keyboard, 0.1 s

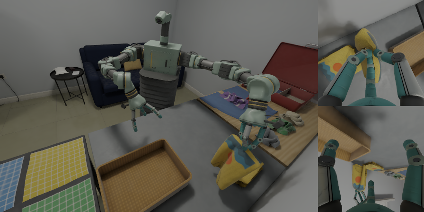R -27 507 529, 49 85 -21, 64 -18 75, 142, tips 0 -82 147, 71 41 147, -71 41 146. L 378 414 315, -12 85 -52, -78 -40 -48, 0, tips 0 14 146, 6 0 149, -3 -3 148. Base. Camera 1492, 5 61 79, 100 -8 0

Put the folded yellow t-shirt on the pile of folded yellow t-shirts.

L> d2 f5 w1 z48
